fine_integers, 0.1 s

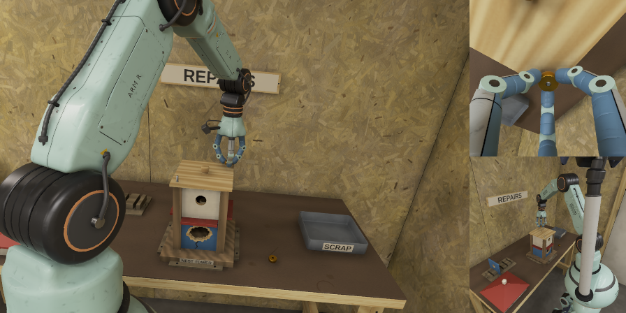R 470 -213 270, 0 -1 -100, 100 9 0, 20, tips 0 -17 146, 16 9 146, -16 9 146. Base. Camera -339 -224 610, 93 -1 -37, 3 -100 9
47014,-21257,26976,21188,23111,-40,1966,0,-1711,14631,1609,928,14576,-1552,872,14589,0,0,0

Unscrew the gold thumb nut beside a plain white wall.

47097,-21213,27076,15218,27439,-145,458,0,-393,13995,156,-52,13731,114,238,13692,6,4,1
